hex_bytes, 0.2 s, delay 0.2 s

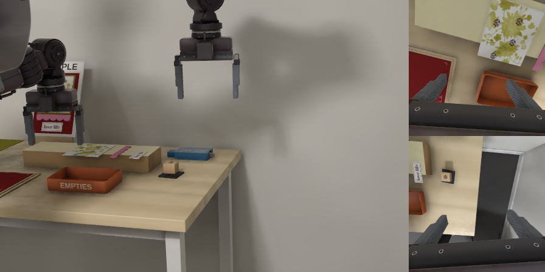R 1 209 1237, 0 100 0, 100 0 -10, 110. L -369 327 1330, 0 100 0, 100 0 -10, 110. Base. Camera 1223, -1 24 97, 100 3 0

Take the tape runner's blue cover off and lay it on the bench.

8087FB8018008008000008057FD802800800800000A357E670D
